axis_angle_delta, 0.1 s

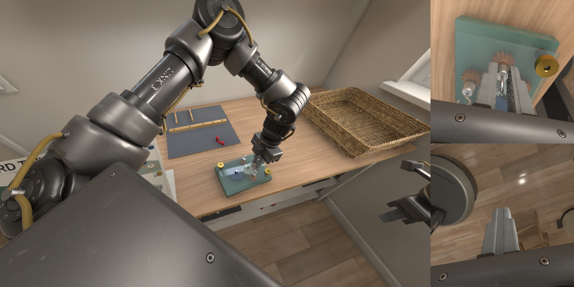R 464 -293 960, 0 0 -100, 69 -73 0, 0. L 476 79 905, -10 7 -99, -59 -81 0, 14. Base. Head 33 49. Camera 116 43 1391, 55 36 -75, 55 -83 0

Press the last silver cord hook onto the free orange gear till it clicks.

right position: 0.0 0.0 0.0
left position: -0.1 -0.1 0.2; rotation: 0.93 0.28 -0.25 0.1; gripper: 2.4
base: 0.0 0.0 0.0
